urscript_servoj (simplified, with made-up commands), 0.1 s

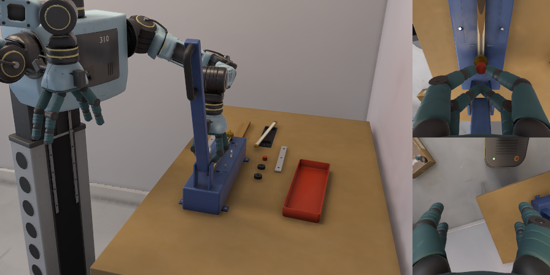R joints -3 120 23 132 -55 84 137, 329 -262 304, 0 0 -100, 0 100 0, 112, tips 19 -66 131, 19 66 131, -19 66 131, -19 -66 131. L joints 60 36 -66 109 -111 98 85, 435 100 123, 2 -7 -100, 94 33 0, 10, tips 19 12 130, 19 -13 130, -19 -6 130, -19 4 130. Torso joints 710. Base. Camera 1034 -813 640, -51 77 -38, 82 57 3
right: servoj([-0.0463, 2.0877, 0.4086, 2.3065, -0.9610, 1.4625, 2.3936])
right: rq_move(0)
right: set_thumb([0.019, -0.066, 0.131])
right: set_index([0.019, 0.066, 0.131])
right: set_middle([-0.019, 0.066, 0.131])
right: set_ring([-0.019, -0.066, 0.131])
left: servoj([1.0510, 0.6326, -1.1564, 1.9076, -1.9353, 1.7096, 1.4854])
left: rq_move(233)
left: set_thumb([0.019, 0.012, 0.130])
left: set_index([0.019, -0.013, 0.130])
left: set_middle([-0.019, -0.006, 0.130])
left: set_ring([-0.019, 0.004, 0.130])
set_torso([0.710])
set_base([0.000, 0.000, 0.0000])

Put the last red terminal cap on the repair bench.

right: servoj([-0.0476, 2.0886, 0.4091, 2.3057, -0.9609, 1.4618, 2.3932])
left: servoj([1.0950, 0.6202, -1.1315, 1.8310, -1.9032, 1.7301, 1.4234])
left: rq_move(255)
left: set_thumb([0.019, 0.004, 0.127])
left: set_index([0.019, 0.002, 0.124])
left: set_middle([-0.019, 0.009, 0.123])
left: set_ring([-0.019, -0.012, 0.122])
set_base([0.000, 0.000, -0.0001])
